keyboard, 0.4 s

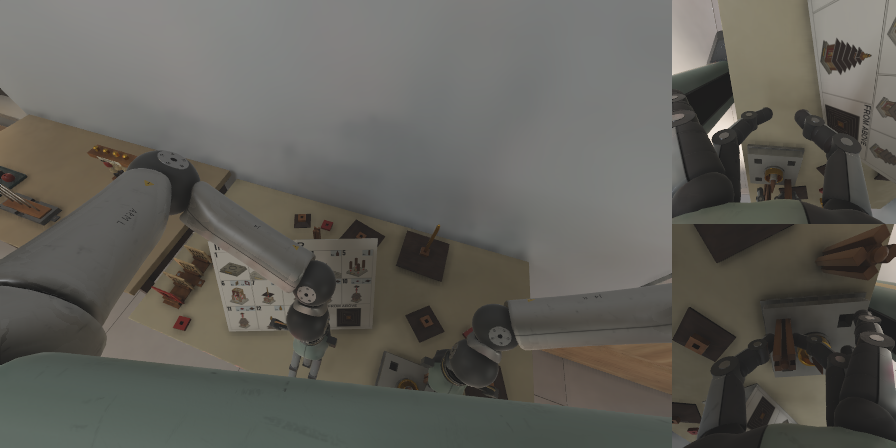R 237 772 76, -2 100 -1, -36 -1 -93, 13, tips 0 -16 144, 23 82 144, 0 15 145, -23 78 145. L -50 735 142, 0 100 0, 34 0 94, 25, tips 0 22 145, 23 -103 129, 0 -21 147, -23 -102 129. Base. Camera 848, 0 82 57, 100 0 0

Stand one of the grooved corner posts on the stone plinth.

R> z2 thumb 0 -20 8 middle 0 29 14
